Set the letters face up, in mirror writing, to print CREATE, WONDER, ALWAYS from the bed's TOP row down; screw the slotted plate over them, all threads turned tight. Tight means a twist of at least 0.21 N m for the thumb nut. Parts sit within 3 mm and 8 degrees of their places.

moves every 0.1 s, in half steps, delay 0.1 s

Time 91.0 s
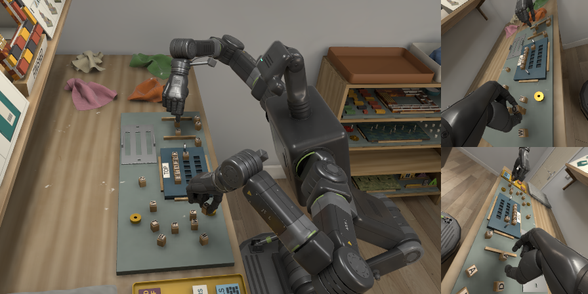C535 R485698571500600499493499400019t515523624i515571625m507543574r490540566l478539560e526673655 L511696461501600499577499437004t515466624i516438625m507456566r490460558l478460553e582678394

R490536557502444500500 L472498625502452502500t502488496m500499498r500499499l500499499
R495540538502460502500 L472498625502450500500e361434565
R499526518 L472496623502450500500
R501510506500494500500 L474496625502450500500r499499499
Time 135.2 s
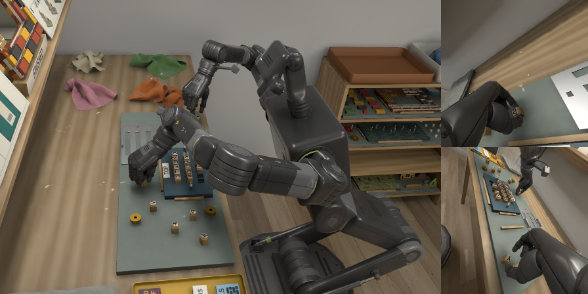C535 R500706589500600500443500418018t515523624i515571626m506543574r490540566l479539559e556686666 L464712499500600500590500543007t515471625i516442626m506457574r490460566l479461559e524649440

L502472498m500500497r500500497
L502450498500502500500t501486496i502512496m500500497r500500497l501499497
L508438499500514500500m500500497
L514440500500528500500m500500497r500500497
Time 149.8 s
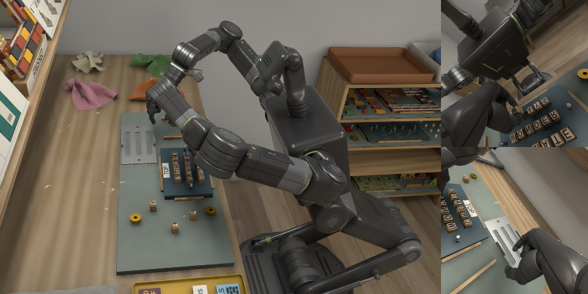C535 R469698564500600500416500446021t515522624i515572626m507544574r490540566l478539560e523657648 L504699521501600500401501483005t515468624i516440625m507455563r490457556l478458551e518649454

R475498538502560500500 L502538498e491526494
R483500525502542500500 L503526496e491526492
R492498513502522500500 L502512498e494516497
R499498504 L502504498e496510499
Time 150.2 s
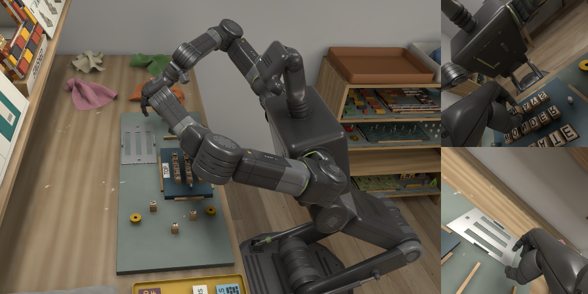C535 R463698571500600500402500481021t515522624i515572626m507544574r490540566l478539560e523655647 L504706521500600500401500483005t515468624i516440625m507455563r490457556l478458551e516654454

hold
hold
hold
hold
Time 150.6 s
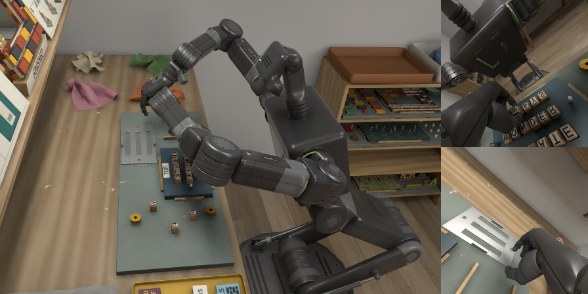C535 R463698571500600500402500482021t515522624i515572626m507544574r490540566l478539560e523655647 L504707521500600500401500483005t515468624i516440625m507455563r490457556l478458551e516655454

hold
R503498496 L503498494
R503498494
hold
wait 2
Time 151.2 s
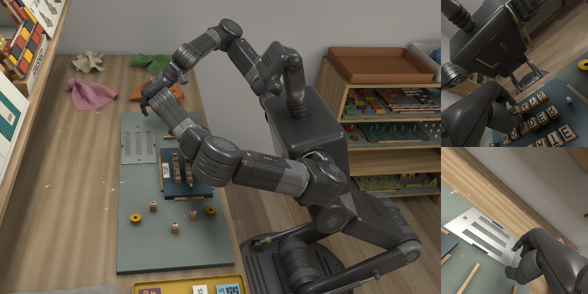C535 R463698571500600500402500482021t515522624i515572626m507544574r490540566l478539560e523655647 L505707520500600500401500483005t515468624i516440625m507455563r490457556l478458551e516655453

L502500500500498500500
hold
L502502498
L502504498
L502508498
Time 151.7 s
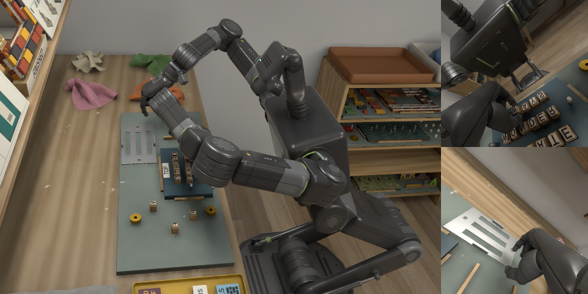C535 R463698571500600500402500482021t515522624i515572626m507544574r490540566l478539560e523655647 L505707521500600500402500482005t515468624i516440625m507455563r490457556l478458551e516655453

L502510498
hold
hold
hold
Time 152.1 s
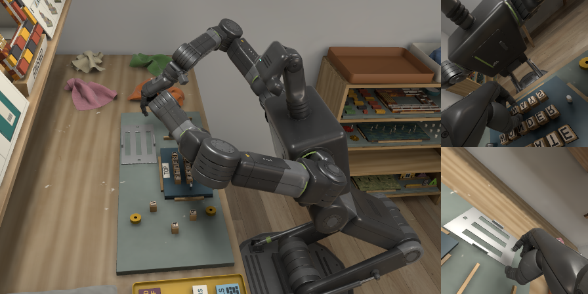C535 R463698571500600500402500482021t515522624i515572626m507544574r490540566l478539560e523655647 L505709521501600500402501482005t515468624i516440625m507455563r490457556l478458551e516656453

L502500498t501491498i502509497
L502500498500500502500t500497499i500503499
Lt500501500i500499500
Lt500501500
L502494498t500502500i500498500
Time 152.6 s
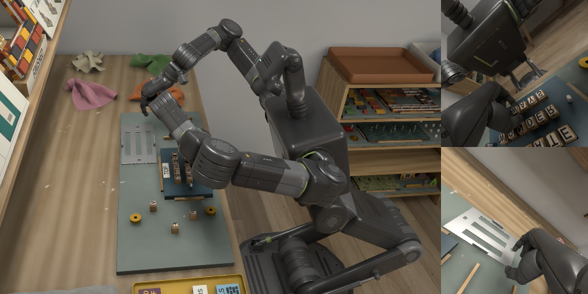C535 R463698571500600500402500482021t515522624i515572626m507544574r490540566l478539560e523655647 L505709521500600500402500482007t515469624i516439626m507455563r490457556l478458551e516656453

R502496498 L502486498t500502500
L502470498t500506500i499493500m500500502r500501501l500501501
L502458498t500507500i499491500m500499504r500503503l500501504e508480503
L502454498m499500505r500502506l500501503e507476505
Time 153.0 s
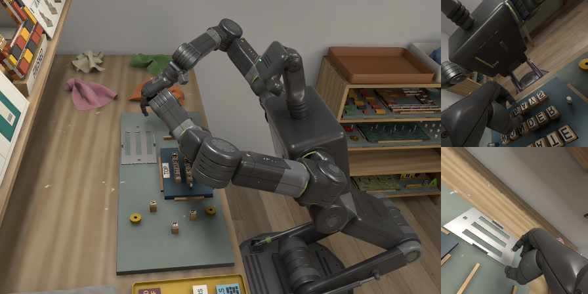C535 R463698571500600500402500482021t515522624i515572626m507544574r490540566l478539560e523655647 L505707521500600500402500482011t515472624i515437626m507455563r490458556l478459551e516655453

R501496496 L500460498500498500500i500496500m499501507r500501504l501501506e508482503
R492496478 L492470486500486500500r500500503e509492485
R479494456 L481476468500472500500m500500503r500500502l501501504e516492464
R463494420500500500500 L464486441502450500500m500500502r500500502l500500502
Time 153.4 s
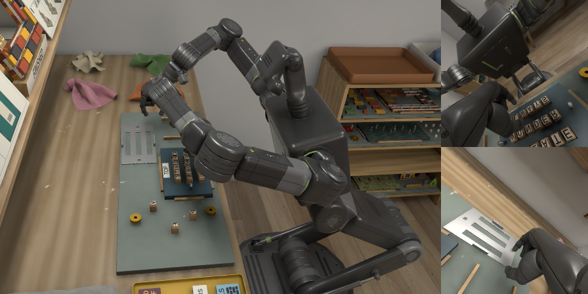C535 R463698570500600500402500482021t515522624i515572626m507544574r490540566l478539560e522654645 L504699520500600500402500479020t515478624i515429626m506456571r490460562l478460557e518651453

R453498398 L449494420500432500500m500500502r500500502e525522413
R455510407 L436498403500416500500r500500502l500500501e534532400
R469522434 L431498394500406500500m500500502r500500502
R487518469 L428496392500400502500r500500502
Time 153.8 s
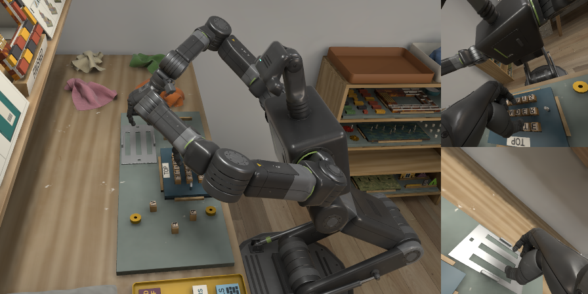C535 R454698552501600501402501482021t515522624i515572626m507544574r490540566l478539560e510648630 L494698505500600500421500439020t515478624i515428626m506456573r490460564l478460559e524654437

L430494392500400502500
L428498392500400502500
R502498502 L429500394500402500500
L433500399500408500500e548500458
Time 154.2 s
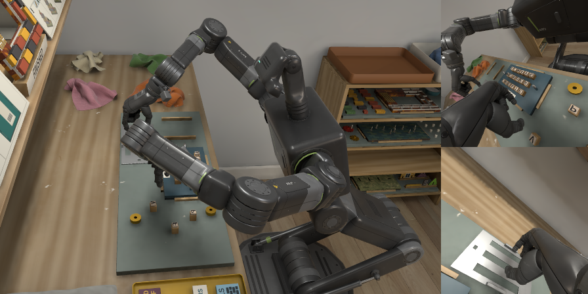C535 R453701548500600500402500482021t515522624i515572626m507544574r490540566l478539560e508648627 L479697483500600500479500402020t515478624i515429626m506456574r490460566l478461560e536657420

L441500410500420500500e539490472
L455508433498438502500e528496481
L471524456498458502500e512506488
L485520479500480502500
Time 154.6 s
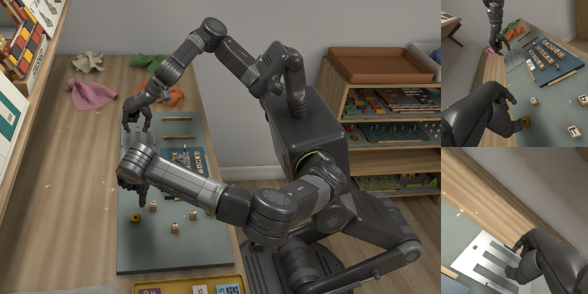C535 R453701548500600500402500482021t515522624i515572626m507544574r490540566l478539560e508648627 L467698465500600500535500406020t515478624i515429626m506456574r490460566l478461560e544657413

hold
hold
hold
L502498502498500500500
